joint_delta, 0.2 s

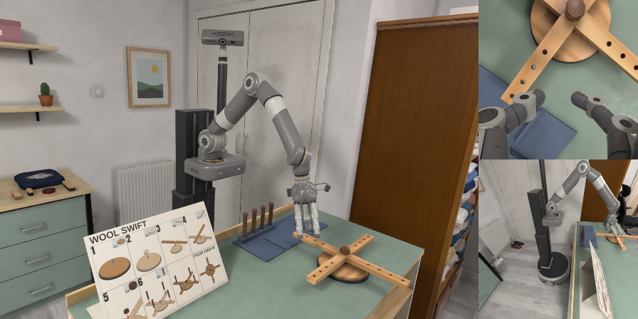R joints -9 36 -16 101 18 43 18, 667 2 163, 18 12 -98, 57 -82 1, 35, tips 0 -30 176, 30 122 159, 0 28 178, -30 125 157. Torso joints 851. Base. Camera 1265 -996 710, -69 68 -25, 70 72 4

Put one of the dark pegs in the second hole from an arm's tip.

R584429545615618439324501t500500500i500504497m500501500r500500500 B500500500
